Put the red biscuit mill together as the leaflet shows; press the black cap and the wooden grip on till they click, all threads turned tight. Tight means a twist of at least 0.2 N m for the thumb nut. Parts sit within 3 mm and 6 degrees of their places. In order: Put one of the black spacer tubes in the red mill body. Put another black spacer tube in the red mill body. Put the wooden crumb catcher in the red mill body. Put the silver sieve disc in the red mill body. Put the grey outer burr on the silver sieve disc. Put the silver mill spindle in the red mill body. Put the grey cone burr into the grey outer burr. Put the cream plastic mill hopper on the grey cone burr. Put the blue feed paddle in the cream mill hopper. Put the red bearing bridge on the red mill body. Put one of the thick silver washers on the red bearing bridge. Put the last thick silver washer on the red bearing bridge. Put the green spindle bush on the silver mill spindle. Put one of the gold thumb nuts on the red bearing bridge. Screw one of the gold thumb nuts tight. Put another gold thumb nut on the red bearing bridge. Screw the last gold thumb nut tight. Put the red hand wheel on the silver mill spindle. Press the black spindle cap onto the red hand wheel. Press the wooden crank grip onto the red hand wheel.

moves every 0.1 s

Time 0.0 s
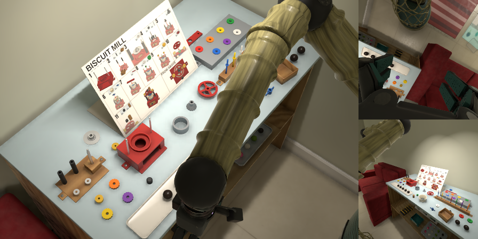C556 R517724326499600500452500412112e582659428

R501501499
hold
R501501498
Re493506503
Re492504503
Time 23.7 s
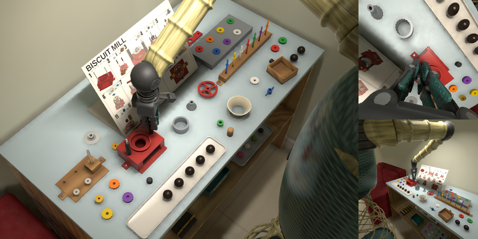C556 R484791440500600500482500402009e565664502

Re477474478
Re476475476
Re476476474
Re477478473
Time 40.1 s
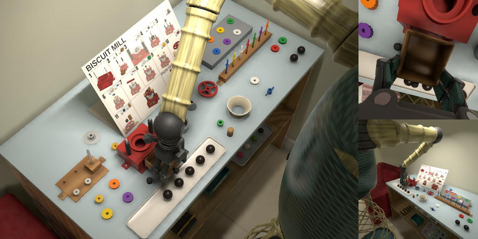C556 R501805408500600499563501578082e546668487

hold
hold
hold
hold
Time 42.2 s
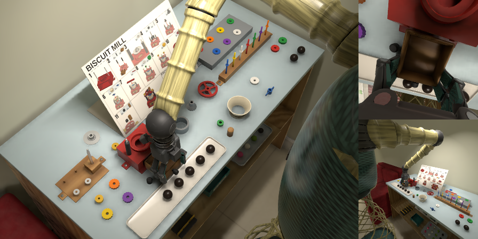C556 R500809409509599492564501577082e548673490

R497503501503500502500
R495505503504500504500
R494504504503500504500
R494502505502500502500
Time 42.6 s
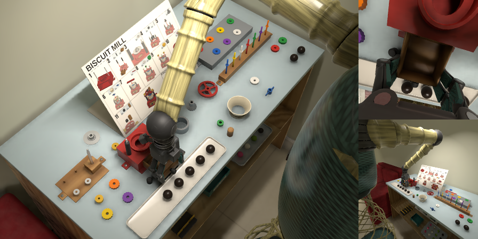C556 R498810410505600496564500577082e546672488

R496501503
R498501500
hold
hold
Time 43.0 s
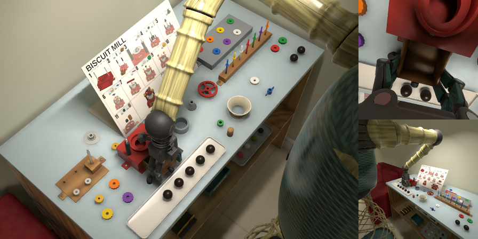C556 R497811411504600497564500577082e546672488

R495502504501500502500
R488503510502500503500
R485504512503500503500
R487504510503500503514
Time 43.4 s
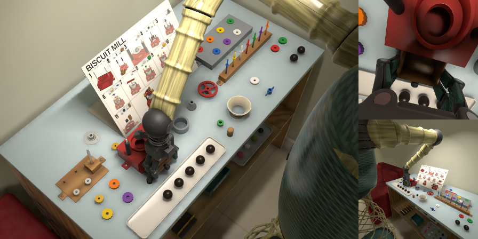C556 R492811415501600499564500577082e546672488

R492503506
hold
hold
R503500497
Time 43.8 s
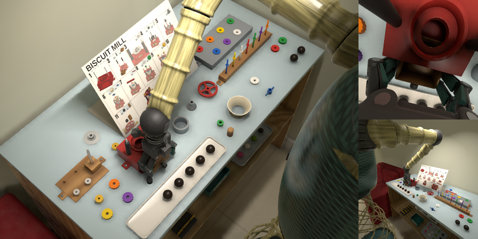C556 R490812417499600500564500577096e546672487

R510498490503500503500
R518496484506499507500
R523498480509499510500
R524502479510499511500
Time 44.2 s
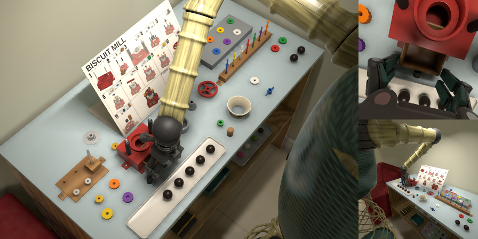C556 R497811412490599508564501577096e543670485

R522505482510500511500
R517505485509500510500
R509502491506500506500
hold
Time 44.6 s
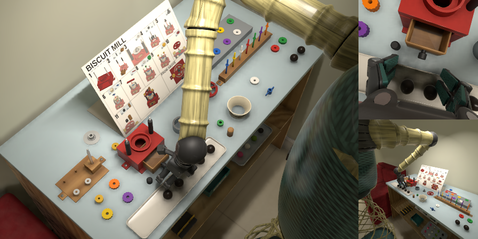C556 R503812406476595519564500577096e538675480

R501501498
R501502499500500500460
R501501499500500500460
R501500499500500500460
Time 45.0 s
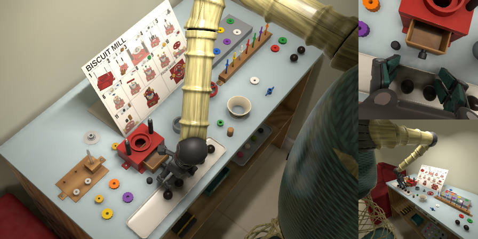C556 R503812406476595519564500577090e538675480

R501501498500500500460
R501501499500500500460
R501501499500500500466
hold
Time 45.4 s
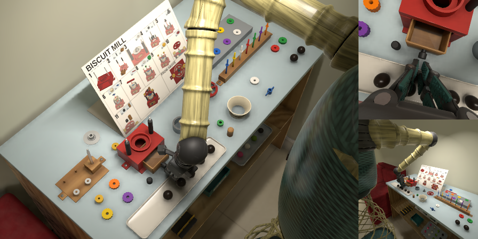C556 R504812406476595519563500577010e538675480

hold
R500501499
R496501503
R492501507
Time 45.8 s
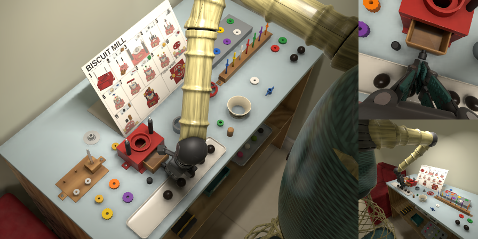C556 R503812406476595519563501577004e538675480

R486501511
R482501513
R483501513
R486502511
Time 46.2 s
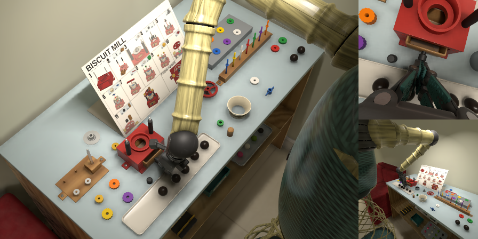C556 R496812412476595519563500577001e540672481

R490502508
R493502506
R495501503
hold
